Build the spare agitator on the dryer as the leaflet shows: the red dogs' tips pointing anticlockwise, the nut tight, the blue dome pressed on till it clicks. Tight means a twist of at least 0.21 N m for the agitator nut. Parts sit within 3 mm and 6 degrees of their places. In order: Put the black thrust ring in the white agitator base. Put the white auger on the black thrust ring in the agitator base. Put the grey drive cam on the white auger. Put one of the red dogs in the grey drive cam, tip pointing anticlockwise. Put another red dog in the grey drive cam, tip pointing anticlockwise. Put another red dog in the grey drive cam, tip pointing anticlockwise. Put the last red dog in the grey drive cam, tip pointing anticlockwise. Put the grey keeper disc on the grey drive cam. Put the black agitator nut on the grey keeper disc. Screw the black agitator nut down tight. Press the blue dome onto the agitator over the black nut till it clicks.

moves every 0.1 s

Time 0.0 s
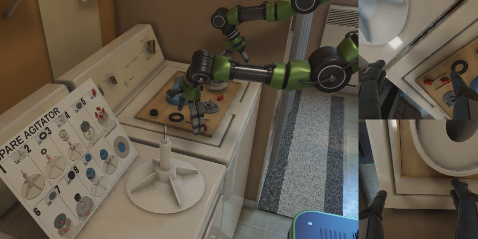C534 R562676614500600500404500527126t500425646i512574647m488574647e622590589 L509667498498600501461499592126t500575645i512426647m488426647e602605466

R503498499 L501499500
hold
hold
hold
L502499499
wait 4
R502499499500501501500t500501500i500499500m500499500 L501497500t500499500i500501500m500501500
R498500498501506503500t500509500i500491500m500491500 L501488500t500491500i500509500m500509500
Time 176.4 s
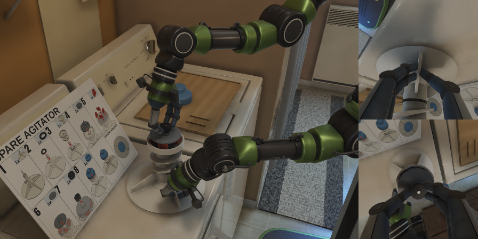C534 R490638446508599514562485577024t500478645i512519646m488519646e573584494 L498684428482589542408500461000t500509645i512493646m488492646e609628426

R501499502498529500500
R501499501499514501500
hold
hold
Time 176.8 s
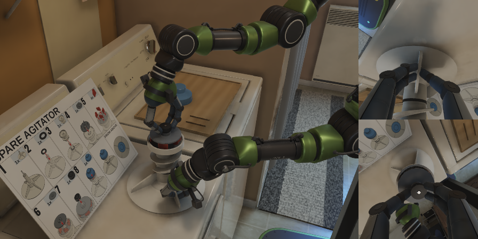C534 R490638446510599510575486564023t500479645i512519646m488519646e574585494 L498684428482589542408500461000t500509645i512493646m488493646e609628426

hold
R502499501t500508498i500495499m500495499
R502499501500499501500t500503499i500498499m500498499
Rt500499500i500501500m500501500
R502499501500498501500t500498500i500502500m500502500
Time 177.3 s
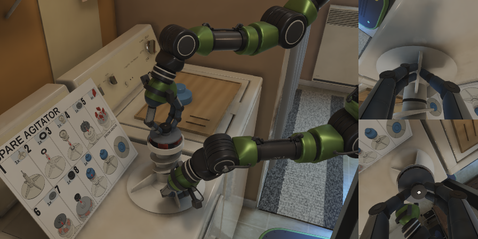C534 R490638446509599511575486565026t500477646i512521646m488520646e574585494 L498684428482589542408500461000t500509645i512493646m488492646e609628426

R502499501501491501500t500497500i500503500m500503500
R503499501503482502500t500496500i500504500m500504500
R503498500504469504500
R504498500503458505500t500497500m500503500
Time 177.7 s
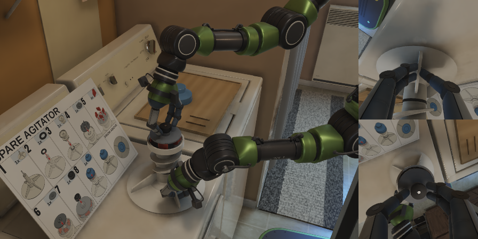C534 R490638446503599516557486581034t500473646i512524646m488524646e574586494 L498684428482589542408500461000t500509645i512493646m488492646e609628426

R505499501501448506500i500502500m500502500
R505499502499442506500
R504499503495438506500m500502501
R503498503493436506500i500501501
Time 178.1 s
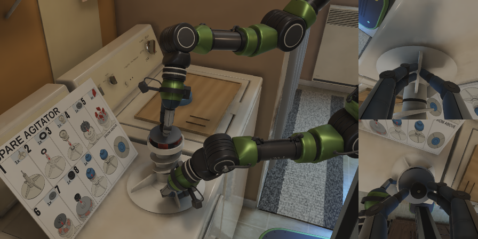C534 R491638446486598510492489599037t500472646i512526646m488526647e575589497 L498684428482589542408500461000t500509645i512493646m488492646e609628426

R503499503493436504500
R503499502495438501500
R502498502498446500500
R502498502499456499500
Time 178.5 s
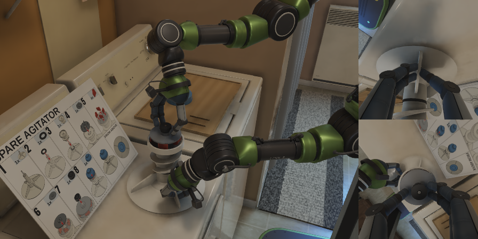C534 R491638446482598493430492571038t500472646i512527647m488527647e569581499 L498684428482589542408500461000t500509645i512493646m488492646e609628426

R503498502500472499500
hold
hold
R503498502
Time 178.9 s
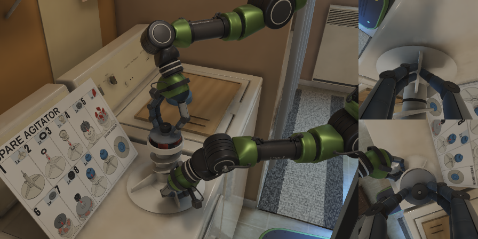C534 R491638446485598490418493557038t500472646i512527647m488527647e564572497 L498684428482589542408500461000t500509645i512493646m488492646e609628426

hold
hold
R504499502t500509500i500491500m500491500
Rt500504499i500497499m500497499
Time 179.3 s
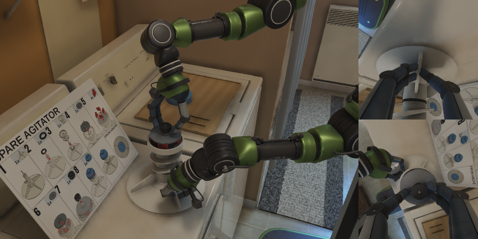C534 R491638446485598490418493557030t500476646i512523647m488523647e564572497 L498684428482589542408500461000t500509645i512493646m488492646e609628426

R505499502500501500500t500513496i500489497m500489497
R504498501t500505500i500499500m500494500
Rt500499501i500499500m500499500
R503498501500501501500t500509497i500490497m500492497
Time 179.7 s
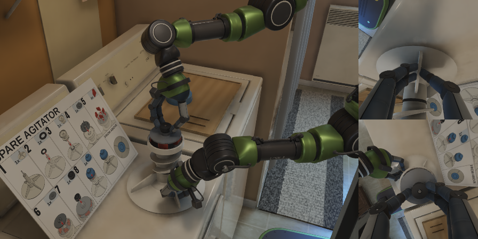C534 R491638446485598490419493558027t500479646i512523647m488522647e565573498 L498684428482589542408500461000t500509645i512493646m488492646e609628426

Rt500520490i500481493m500483493
R503499501499502500500t500519491m500484494
R503498501499507500500t500519492m500484494
R503497501499513500500t500517493i500481494
